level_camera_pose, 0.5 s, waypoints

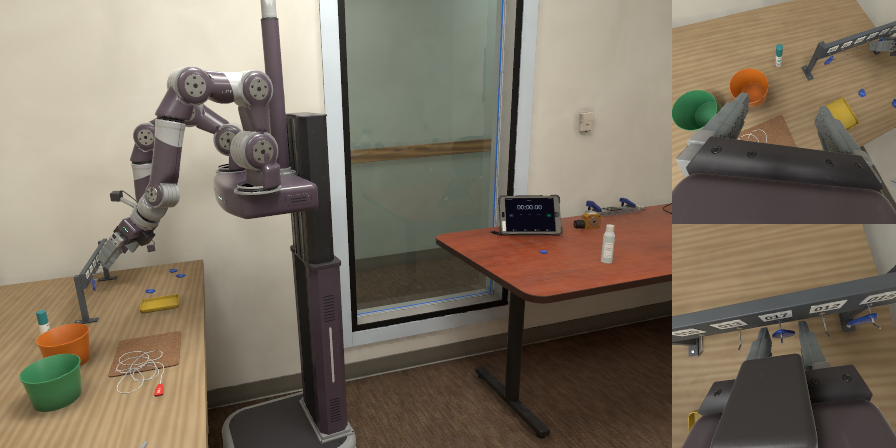R -838 559 1612, -67 72 -18, -26 0 97, 41. L -595 391 1207, -69 70 17, 28 4 96, 94. Base. Camera 710, -1 27 96, 100 5 0
R291640653433572482474500597041 L351598552431570517528504596094 B500500500

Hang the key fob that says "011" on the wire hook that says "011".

R293638653433572482474500597041
